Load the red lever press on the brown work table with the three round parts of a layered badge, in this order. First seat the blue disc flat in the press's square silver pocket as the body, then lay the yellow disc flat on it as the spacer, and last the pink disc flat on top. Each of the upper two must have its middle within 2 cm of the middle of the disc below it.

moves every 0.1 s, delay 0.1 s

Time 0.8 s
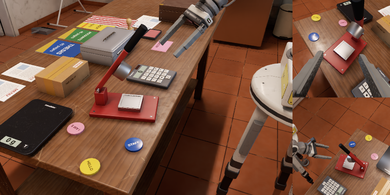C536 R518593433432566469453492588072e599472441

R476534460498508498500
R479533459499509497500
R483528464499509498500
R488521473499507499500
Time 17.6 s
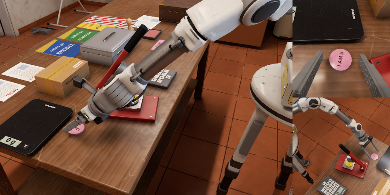C536 R449636404439571536550500586072e554536380

hold
hold
R498506501
R496512503
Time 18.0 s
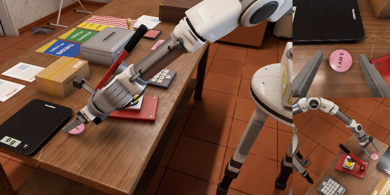C536 R448637404439570536550500587072e553537381

R496514503
R498511501
hold
R500502500
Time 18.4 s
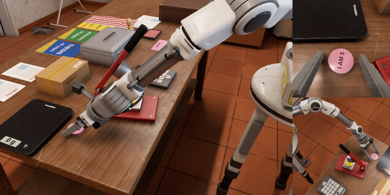C536 R447642405439571536550500587072e551542381

hold
hold
R500500500500500500460
R500500500500500500460
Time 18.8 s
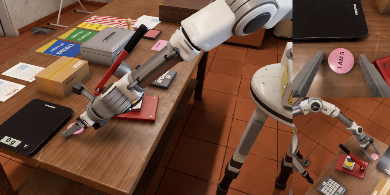C536 R447642405439571536550500587072e552542381

R500500500500500500460
R500500500500500500460
R500500500500500500490
R500500500500500500490
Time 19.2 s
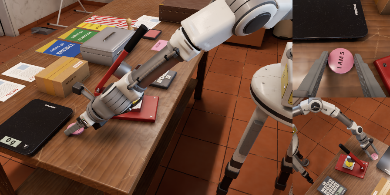C536 R447642405439570536550500587052e551542381

R502496500500500500490
R504490500
R512483499
R523480498500499499500
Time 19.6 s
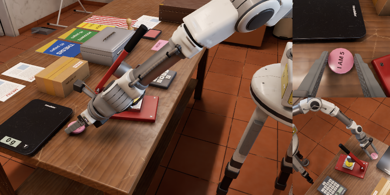C536 R448639404438570535550500587052e552540381

R534480498500496500500
R543482500500493500500
R548485503500490499500
R549486507500489499500
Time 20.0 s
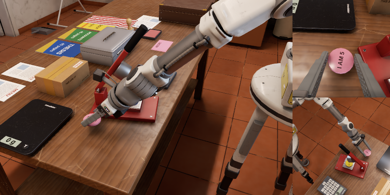C536 R464631404436571530543500590052e563529370

R548487513500488500500
R547487518500487500500
R544489523500487500500
R542492526500487500500
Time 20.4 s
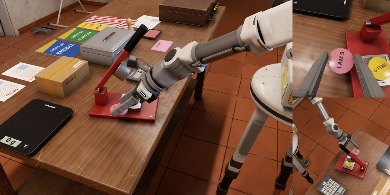C536 R484626410432571518526500597052e580531355

R539495528500487500500
R536498530500488500500
R531501530500491500500e485517505
R523504526500494500500e483517507
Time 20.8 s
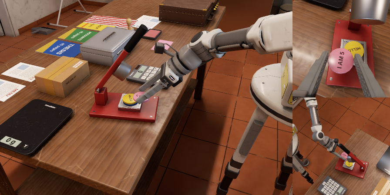C536 R501624424429571505507500600052e580539353

R512505519500496500500e484514508
R501506513e486509508
R496505507500499499500e491506505
Re496503503
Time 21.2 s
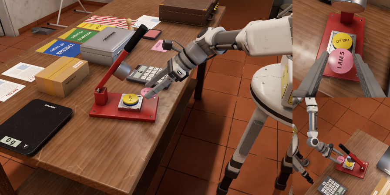C536 R504626430429571503504500600052e575543355

hold
R499500500
hold
R495501500
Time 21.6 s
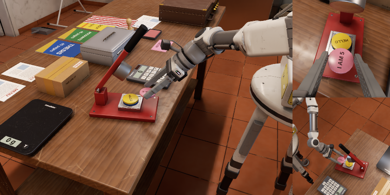C536 R503626430430571502503500600052e574544356

R486501500
R478502501
R473503501500500501500
R474505501e490507507
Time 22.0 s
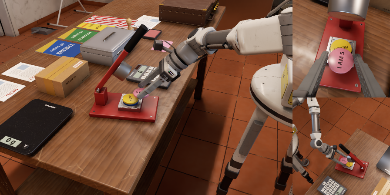C536 R496627430430571502503500600052e572544358

R479506500
R486508500
R494509500
R499507500
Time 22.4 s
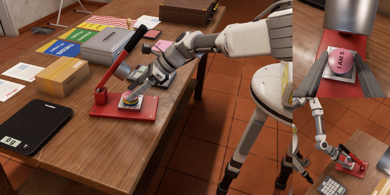C536 R489630430429571502503500600052e568546360

hold
R500501500
hold
hold
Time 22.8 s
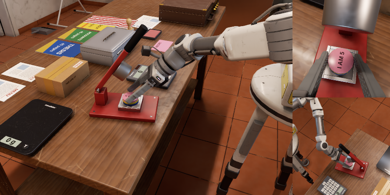C536 R489631430429570502503500600052e568547360

R500500500500500500511
hold
hold
hold
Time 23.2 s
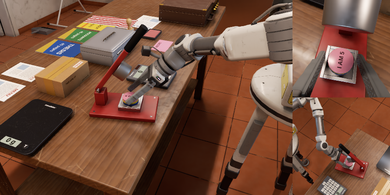C536 R489631430429570502503500600063e568547360

hold
hold
R506496500
R513491499
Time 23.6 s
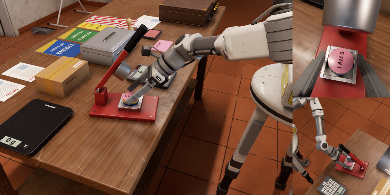C536 R489631430429570502503500600063e568547360

R523485499e512491491
R531482499500500500517e515488490
R538478499e519483488
R541476498e521479489
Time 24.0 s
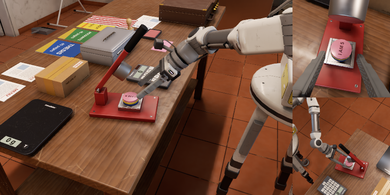C536 R500624430429570503504500600070e572543357

R540476498e520479492
R534478499e518481493
R525483499
R513491499
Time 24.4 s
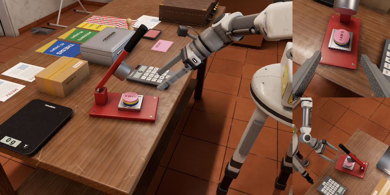C536 R515614429429570502504500600080e581535353

hold
R500500500
hold
hold
